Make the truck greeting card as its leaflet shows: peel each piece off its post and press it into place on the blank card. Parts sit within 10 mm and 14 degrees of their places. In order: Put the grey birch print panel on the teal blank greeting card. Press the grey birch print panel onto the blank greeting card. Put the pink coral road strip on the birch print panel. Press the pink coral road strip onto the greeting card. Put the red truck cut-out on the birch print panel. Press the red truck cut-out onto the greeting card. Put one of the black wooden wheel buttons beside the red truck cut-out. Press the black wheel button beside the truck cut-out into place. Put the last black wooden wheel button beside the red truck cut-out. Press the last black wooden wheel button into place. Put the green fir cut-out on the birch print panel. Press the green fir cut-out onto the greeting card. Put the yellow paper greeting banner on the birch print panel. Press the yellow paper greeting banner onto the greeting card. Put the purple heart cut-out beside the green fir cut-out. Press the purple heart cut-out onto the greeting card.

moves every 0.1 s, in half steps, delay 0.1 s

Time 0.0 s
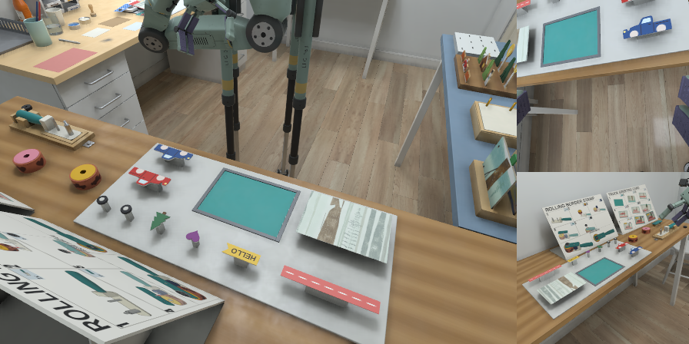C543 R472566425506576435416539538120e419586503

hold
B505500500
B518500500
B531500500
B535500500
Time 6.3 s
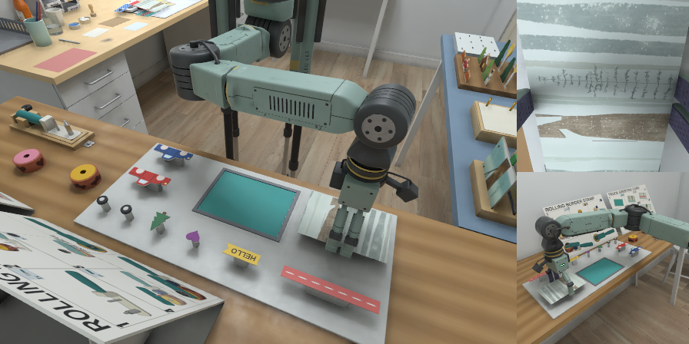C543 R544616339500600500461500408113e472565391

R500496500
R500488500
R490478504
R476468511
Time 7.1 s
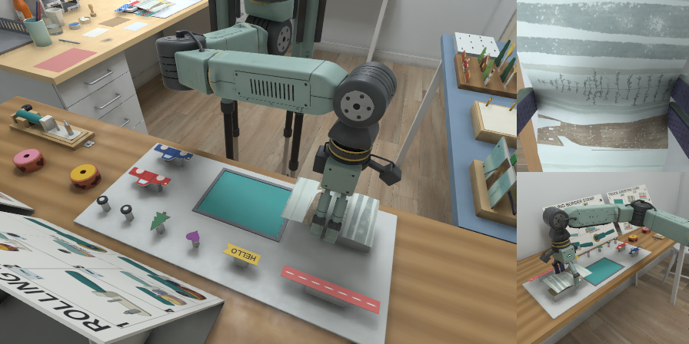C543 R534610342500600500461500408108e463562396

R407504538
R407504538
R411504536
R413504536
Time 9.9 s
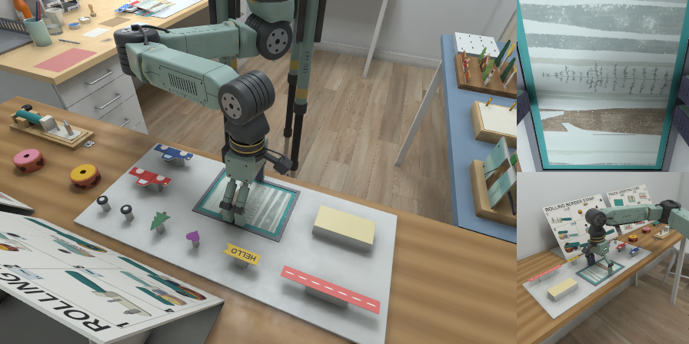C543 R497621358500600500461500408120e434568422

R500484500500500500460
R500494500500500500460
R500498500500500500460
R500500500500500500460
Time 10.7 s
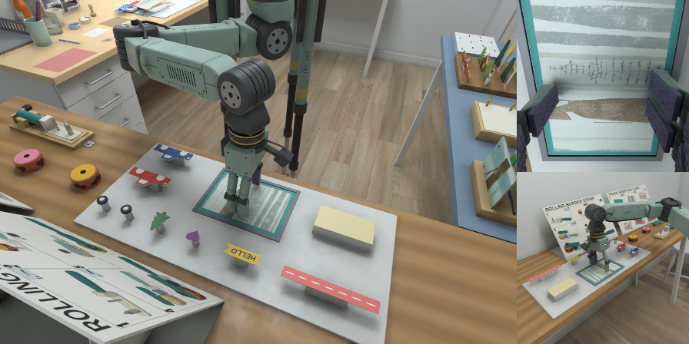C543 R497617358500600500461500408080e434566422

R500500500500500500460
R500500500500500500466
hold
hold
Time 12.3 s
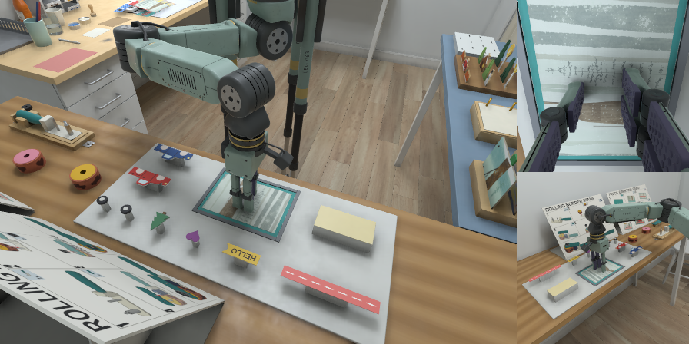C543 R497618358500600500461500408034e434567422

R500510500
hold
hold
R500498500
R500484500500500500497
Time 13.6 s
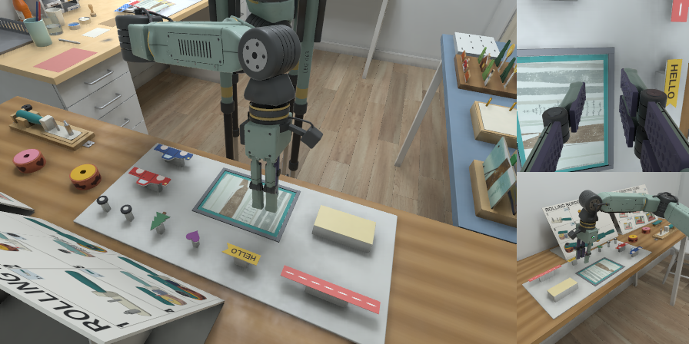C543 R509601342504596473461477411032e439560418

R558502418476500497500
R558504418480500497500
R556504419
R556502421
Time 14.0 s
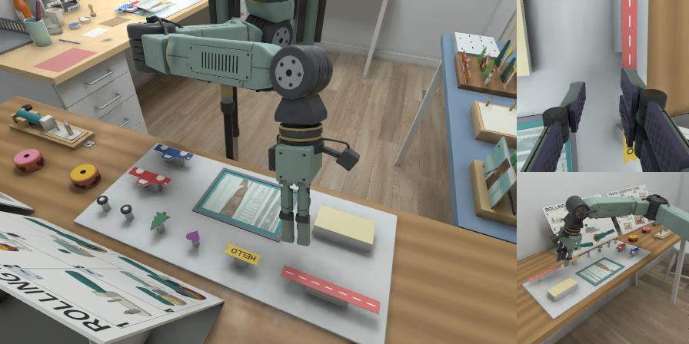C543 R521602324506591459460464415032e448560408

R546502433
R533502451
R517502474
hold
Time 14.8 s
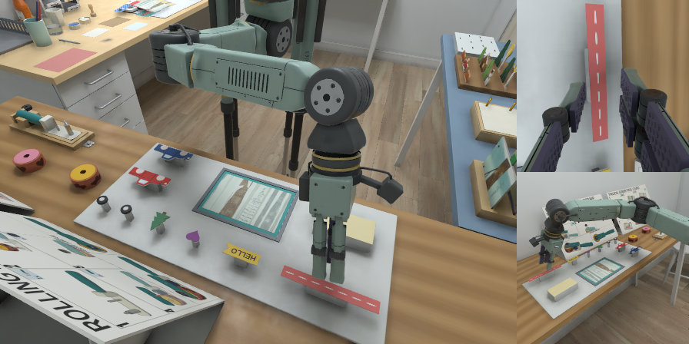C543 R530602311506591458460464416032e461560398

R502522486530500505500
R504526482538500505500
R504526484538500505500
R504526488538500507500
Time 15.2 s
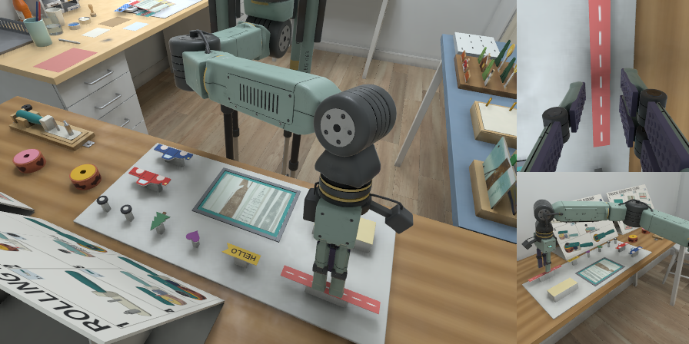C543 R530606308503598480461483410032e472561392

R504524492534500507500
R502520496520500503500
R500514498
R498506500
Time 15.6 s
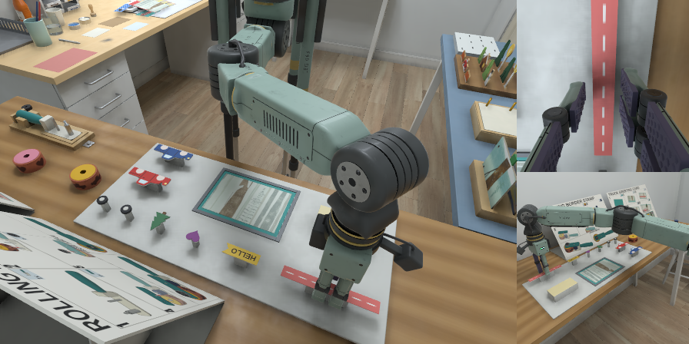C543 R531611306500600500462500408032e490563386

hold
hold
R500500498500500500484
hold
R500500500
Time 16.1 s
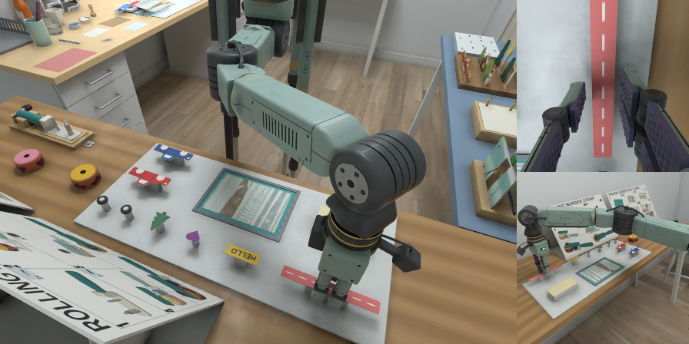C543 R531612306500600500461500408032e490563386

hold
hold
hold
hold
R500494500500500500495
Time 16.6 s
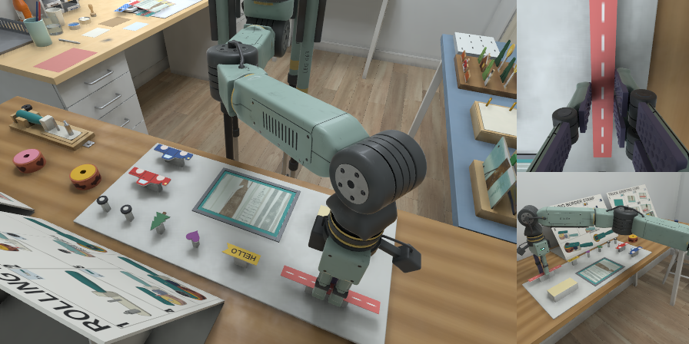C543 R531612306500600500462500408020e490563386

R498484502
R496466508494500500500
R492454518488500500500
R481462541484500500500
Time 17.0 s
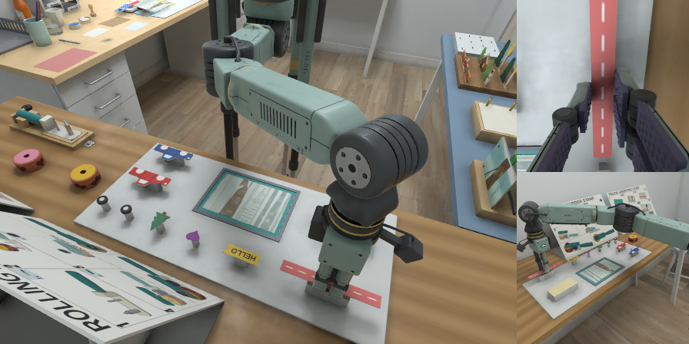C543 R530607307500600496461497408020e488561387

R470474565482500500500e389492541
R464490579480500501500
R460504587478500501500
R458512591478500501500
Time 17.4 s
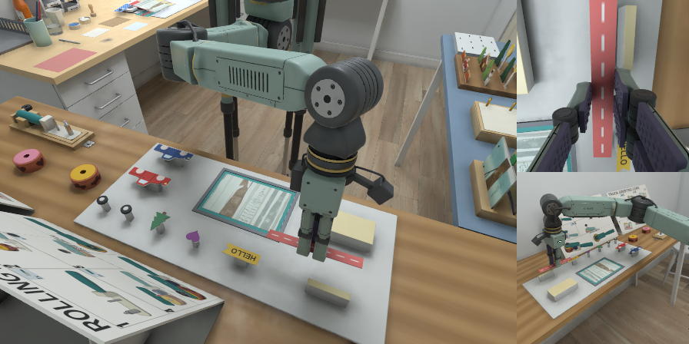C543 R524602321499598480461481410020e466558396

R456514595478500501500
R458514593480500501500
R458514591486500500500e424516574
R456514591492500500500
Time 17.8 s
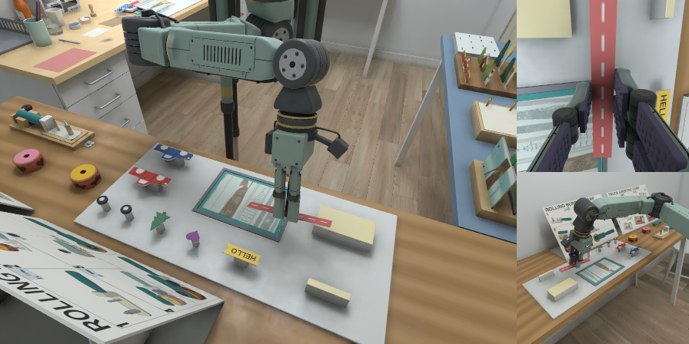C543 R515605342498593464462466414020e444559412

R456512589
R458514587
R460512581
R466510571
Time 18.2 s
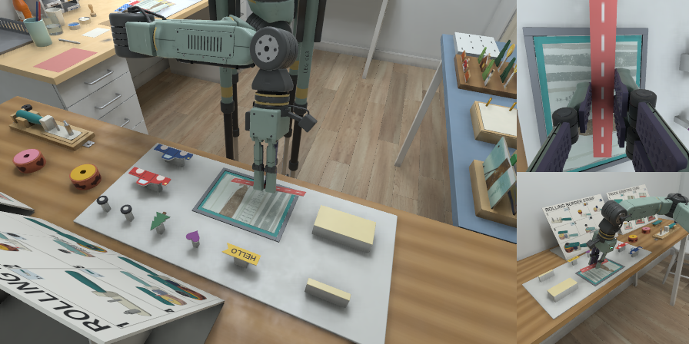C543 R506607361498592461462463415020e431562428

R473508555
R485506532
hold
hold
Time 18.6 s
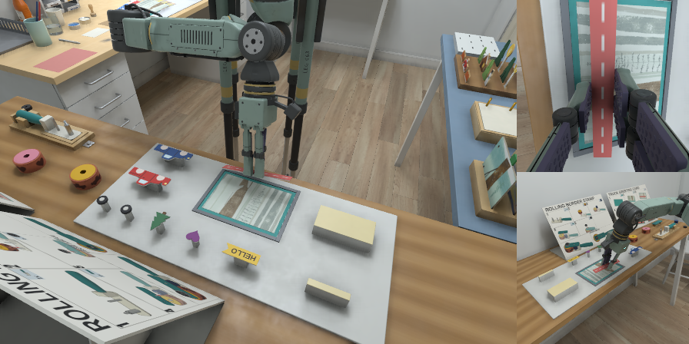C543 R501609371498592461462464415020e425563439

R498510496516500500500
R498520492530500499500
R500524490536500499500
R500524492534500499500
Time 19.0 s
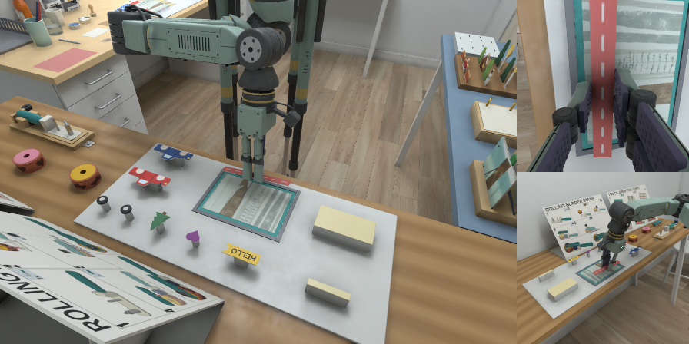C543 R501611370499597475462477411020e427563436

R498522492534500499500
R498524494532500497500
R500520496518500500500
R500516498506500500500
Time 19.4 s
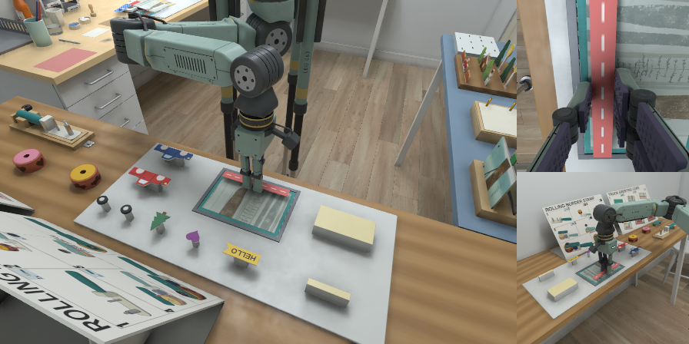C543 R501617368500600499461499408020e431564427

R500508500
R500504500500500500510
R500500500500500500505
R500500500
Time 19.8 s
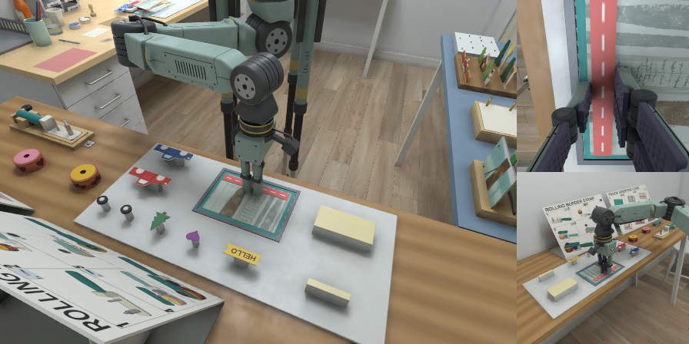C543 R501618368500600500462500408023e432565426

hold
R500500500
R500496500
R500490500
R500488500
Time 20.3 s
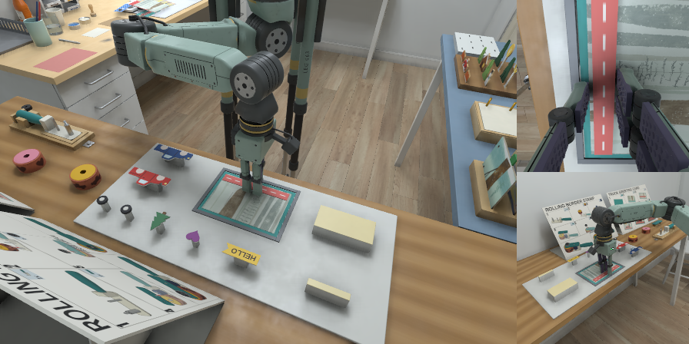C543 R501617368500600500462500408025e432565426

R500492500500500500484
R502498500
R502504500
R500508500
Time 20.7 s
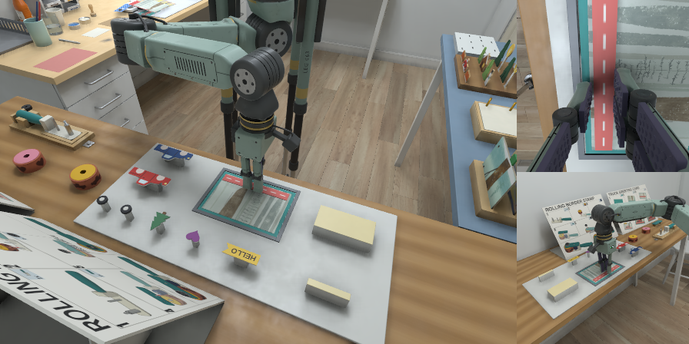C543 R501616368500600500461500408016e432564426

R500510500
R500510500
R500508500
hold
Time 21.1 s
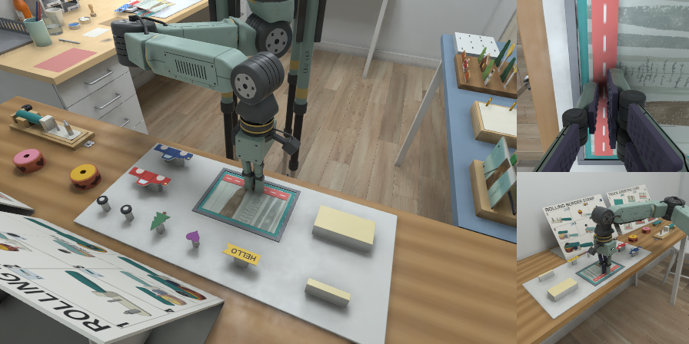C543 R501618368500600500462500408007e432565426

hold
R500500500
R500498500
R500500500
R500504500
R500506500
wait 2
R500500500500500500506
R500494500
R500482500
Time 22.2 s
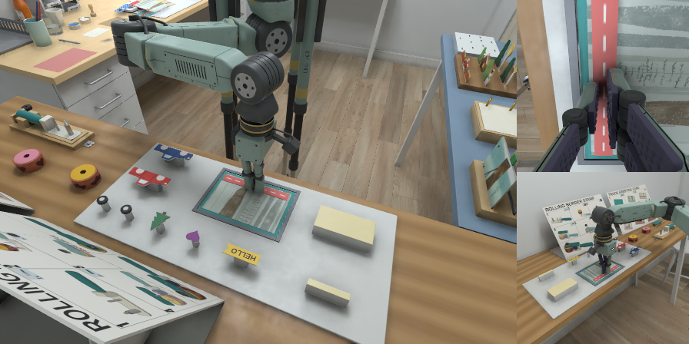C543 R501618368500600500462500408008e432565426

R498468500500500500540
R492452500496500504500
R480442503490500506500
R452442503482500510500e483472540
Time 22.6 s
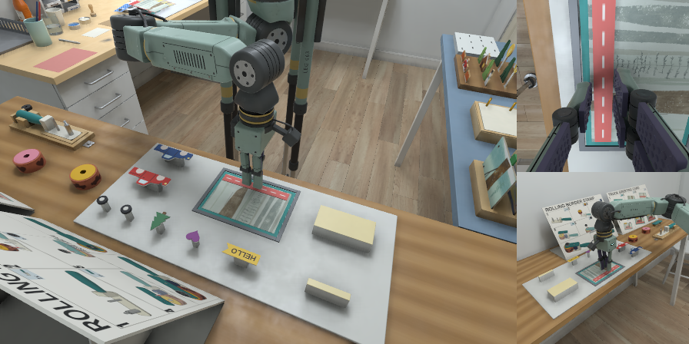C543 R500611368499600499461499408024e432561427

R428456504480500513500
R412474504478500513500
R406488504478500515500
R404496504478500515500
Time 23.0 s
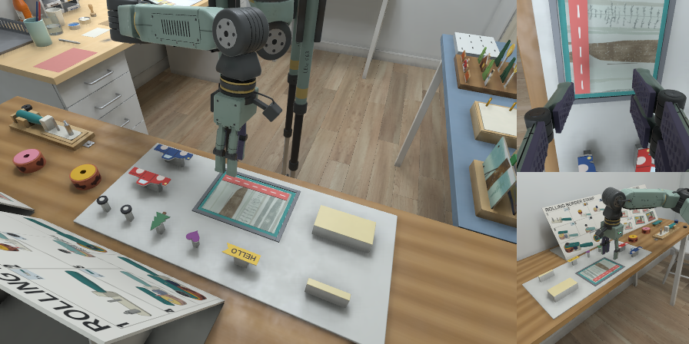C543 R487602369491598484462482409052e427557439

R404500504478500515500
R402502505482500512500
R404502504486500508500
R406502502
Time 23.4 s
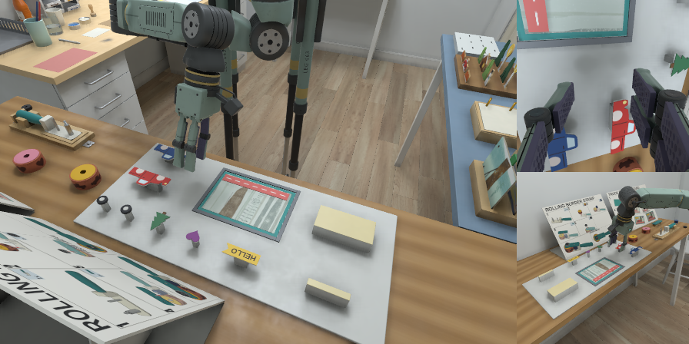C543 R466601370481593470465465413052e420560457

R412502500498500502500
R424500500
R444500501
R472500501
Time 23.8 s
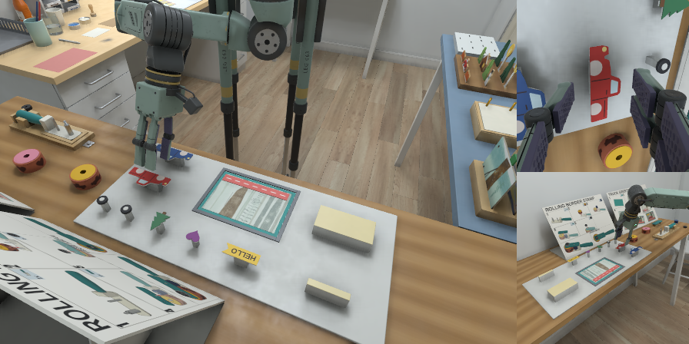C543 R447602371480592467466462414052e418564469

R492500500
hold
hold
R496510492512502494500e501502474
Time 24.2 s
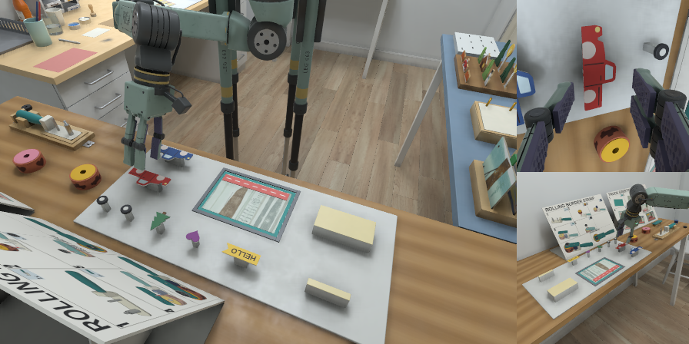C543 R443602371479592467466461414052e418564471

R492522484526502485500e503504450
R492528482532500481500
R494526486530500481500
R496524490530500481500
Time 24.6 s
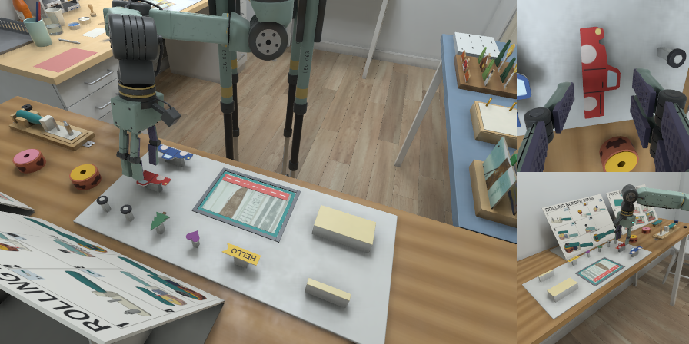C543 R442606368489598484462481409052e419565463

R496526492530500481500e511492452
R498520494518500490500e507484476
R498514498e504482494
Re500490506
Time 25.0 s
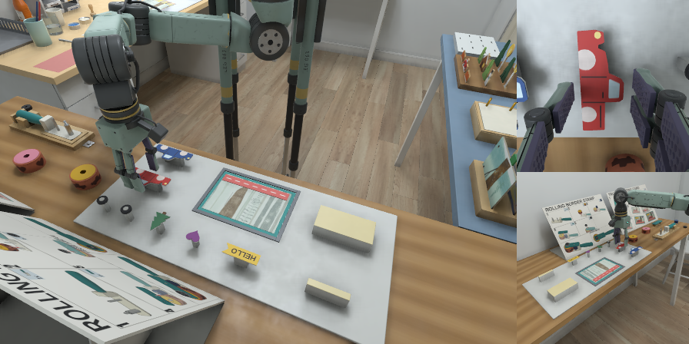C543 R441611366500600500461500408052e421563453

hold
hold
R500500500500500500483
hold
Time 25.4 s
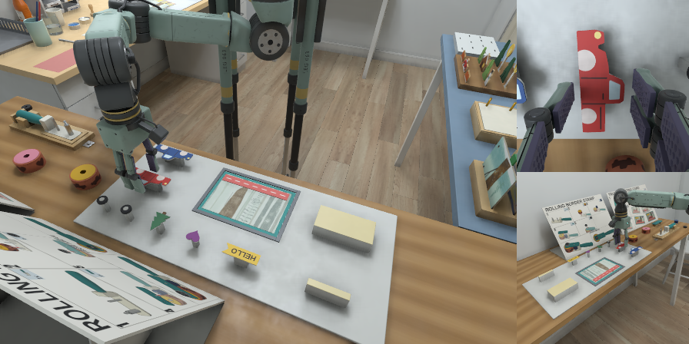C543 R441611366500600500461500408052e421562454

hold
hold
hold
hold
R500500500500500500495
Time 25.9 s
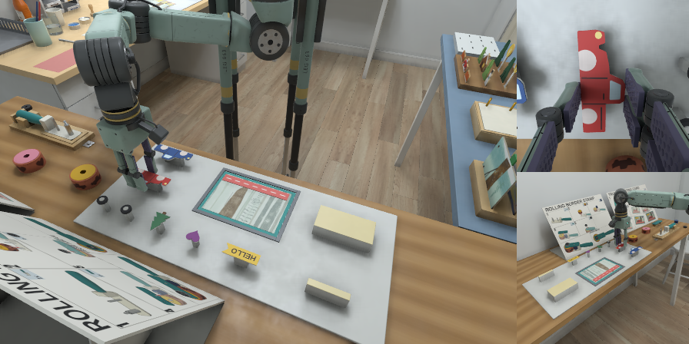C543 R441611366500600500461500408039e421562454

R500494500
R500484500
R508468500494500500500
R522458499488500500500
R550462499480500501500
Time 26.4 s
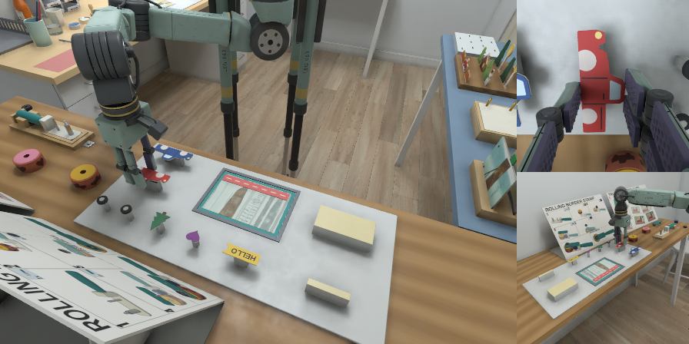C543 R441608366500600498461498408039e421561454

R578476496476500503500
R592494496474500503500
R596506494474500501500
R596514494474500501500
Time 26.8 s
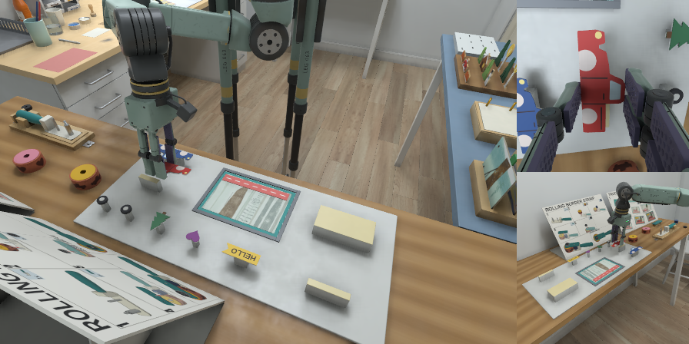C543 R456602366497598482461482409039e421559457

R596514494476500501500
R596514494480498499500
R594514494484498498500
R594514494
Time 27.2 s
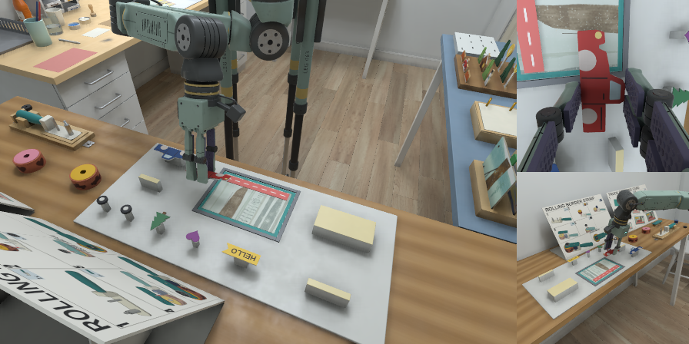C543 R476605364496594465462467414039e421560454

R586512494498500500500
R572510492
R554506495
R528504497
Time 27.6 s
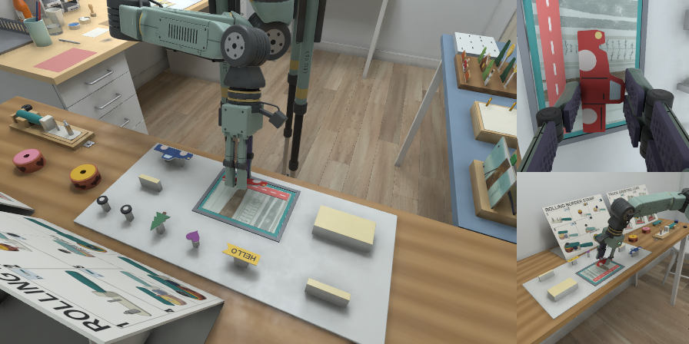C543 R495608362496592462462463415039e426557441

hold
R500500500
hold
R500500500502500500500
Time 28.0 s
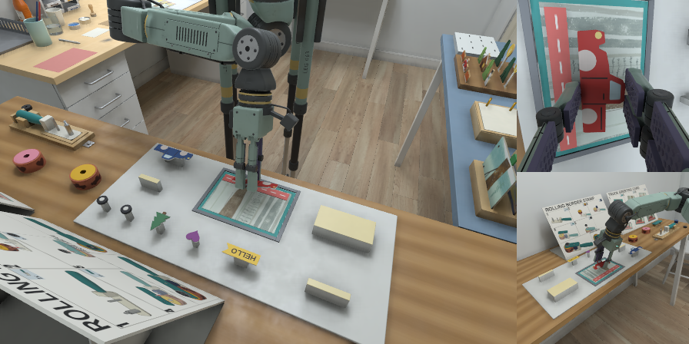C543 R499608362497592462462463415039e427557438

R498510496514500500500
R498520492528500497500
R500524490534500497500
R500524492536500497500
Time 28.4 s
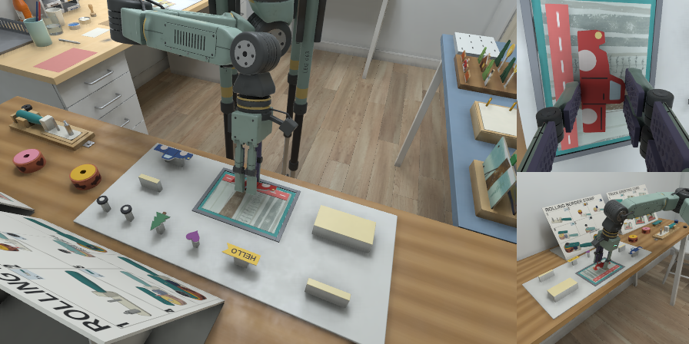C543 R498610361498596471462473412039e429557434

R500522492534500497500
R500522494532500497500
R500520496524500497500
R500516498516500498500
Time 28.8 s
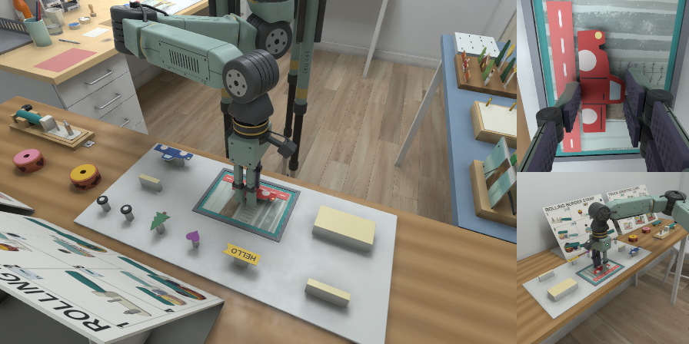C543 R498615360500600497461497408039e434559425

R500508498
R500504500502500498510
R498500500500500500506
hold
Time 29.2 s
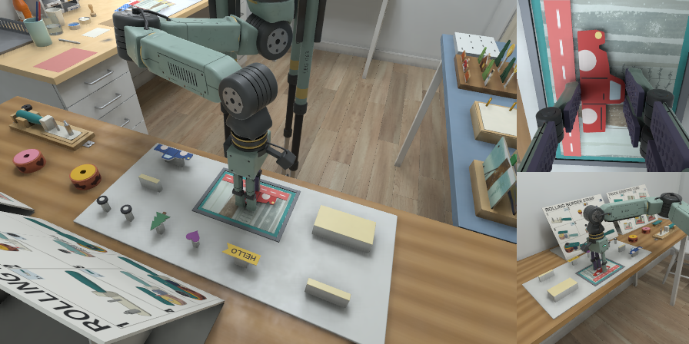C543 R498618359502600505461505408040e435560422

hold
hold
R500494500494500502500
R502488502490500502500
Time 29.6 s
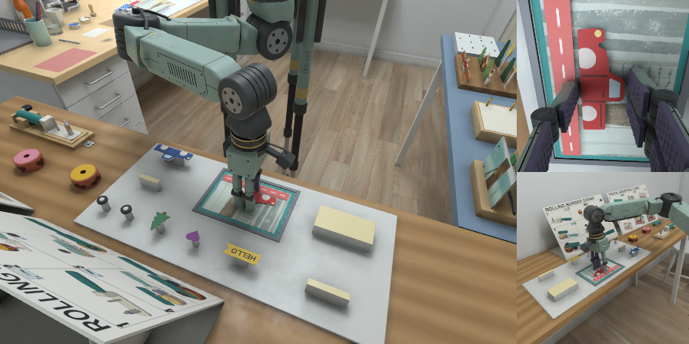C543 R498618359501600504461504408045e435560422

R502486502
R500492500498500502481
hold
R500502500
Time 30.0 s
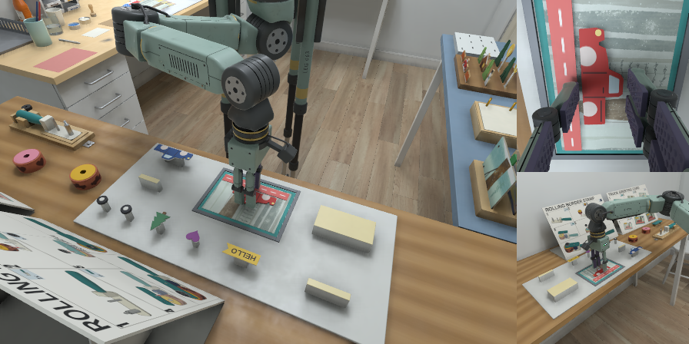C543 R498615360500600500461500408041e435558424

R500506500
R500510500
R502512500
R500510500
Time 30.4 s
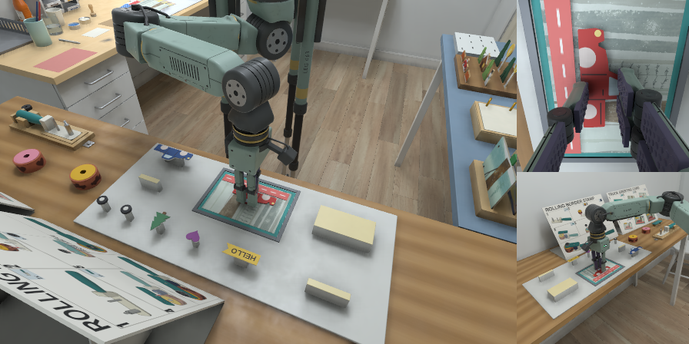C543 R498617360500600500461500408026e435559423

hold
R500504500
R500500500
R500498500
R500500500
R500504500
hold
R500504500
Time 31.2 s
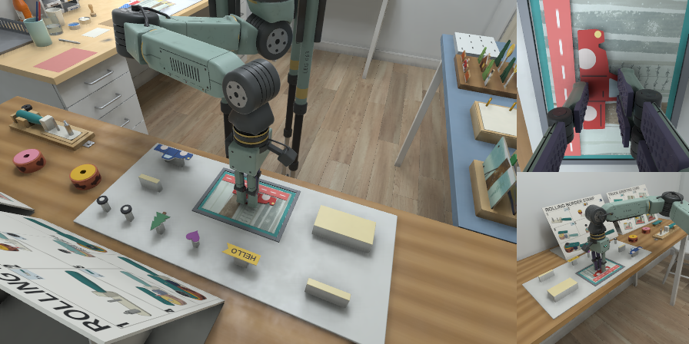C543 R498617360500600500461500408026e435559423

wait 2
R500500500500500500507
R500494500e498506500
R500482500
R498468500
R490450498494500502500
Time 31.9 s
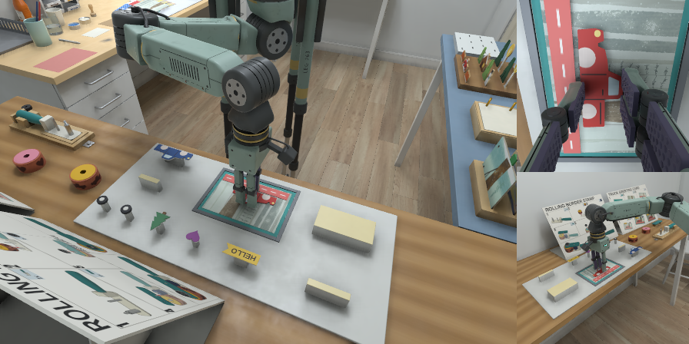C543 R498616360500600500461500408033e435560423

R474442497488500506500
R450446493482500510500
R426460488478500513500
R410476484476500513500
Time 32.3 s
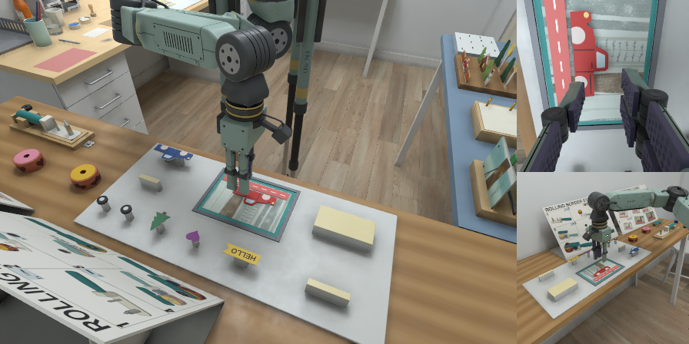C543 R492604359495600492462491408033e433553428

R406490484476500513500
R406498484476500513500
R404500484478500513500
R404502484480500511500
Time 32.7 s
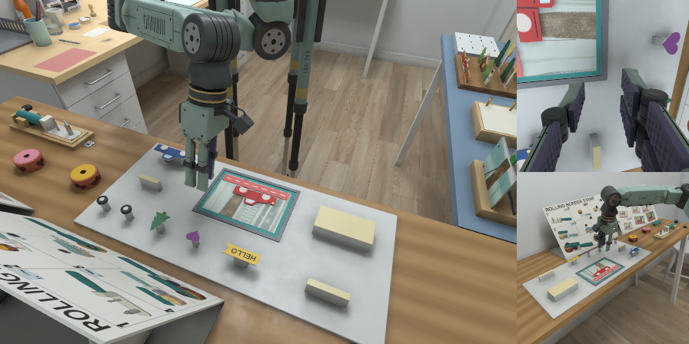C543 R472601355486596474463471412033e426553442

R404502482484500508500
R403500480492500506500
R412500482
R428500486
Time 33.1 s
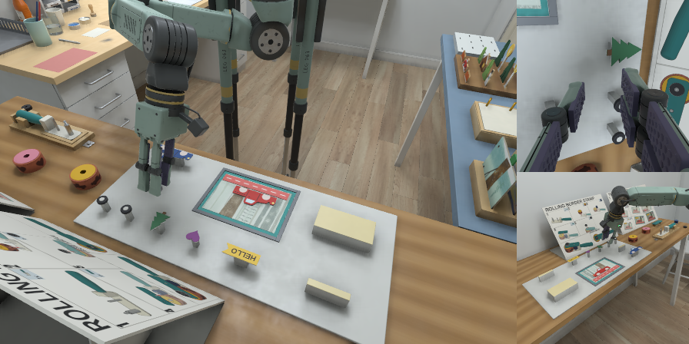C543 R452601352481591465465460415033e422556453

R448500489
R472500495
hold
R498500500
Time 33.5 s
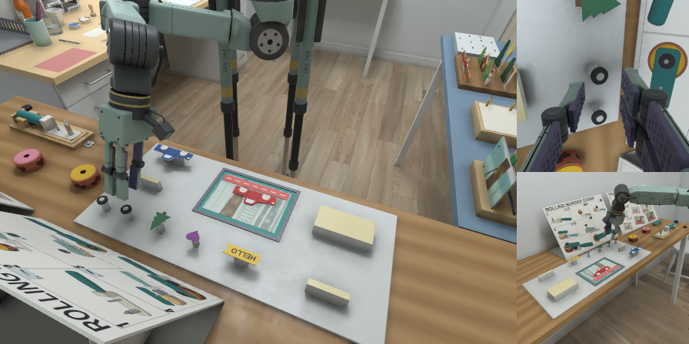C543 R440601349481591465466460415033e421557455

hold
R500502498502500498500
R498510492512500492500
R496520486526500487500
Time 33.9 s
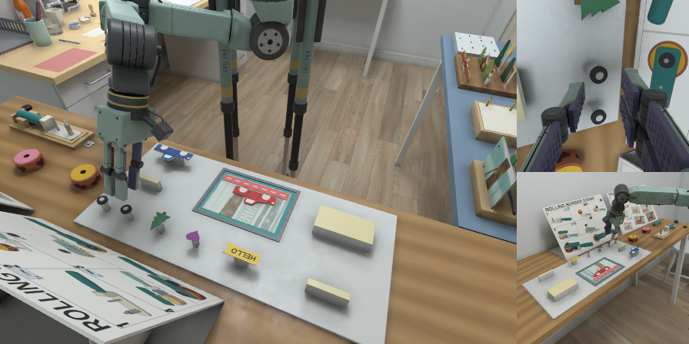C543 R439602349482592466465462415033e421557455

R494526484532500483500
R496524486534500483500
R496524490532500483500
R496524490530500483500
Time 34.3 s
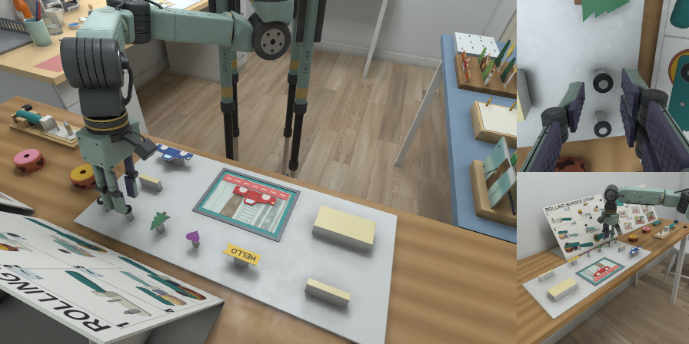C543 R438607346494599489462487408033e425558443

R496522494520500489500
R500516498
hold
hold
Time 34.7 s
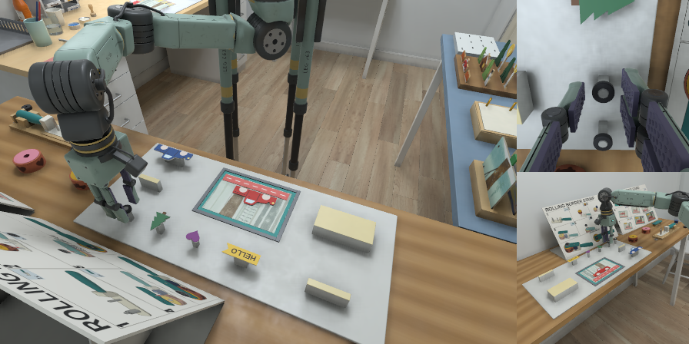C543 R438611345500600500462501408033e428560434

hold
R498502500500500500483
hold
R500500500
hold
